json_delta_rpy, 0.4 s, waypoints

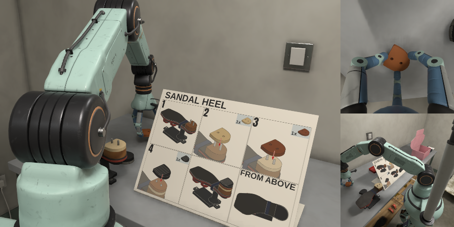R 633 78 45, 0 -1 -100, -47 88 -1, 52, tips 0 -32 146, 31 18 146, -30 17 146. Base. Camera -429 -278 497, 92 22 -32, 24 -97 1

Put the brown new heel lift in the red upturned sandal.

{"arm": {"position": {"x": -24.8, "y": -0.3, "z": 13.4}, "rotation": {"roll": 0.0, "pitch": 0.0, "yaw": -18.3}, "grip": 0.26, "thumb": {"thumb_x": 0.0, "thumb_y": 10.1, "thumb_z": -3.2}, "index": {"index_x": -12.4, "index_y": -7.5, "index_z": -4.1}, "middle": {"middle_x": 12.1, "middle_y": -7.7, "middle_z": -4.0}}, "base": {"forward": 0.1, "left": 0.0, "turn_left": 0.0}}
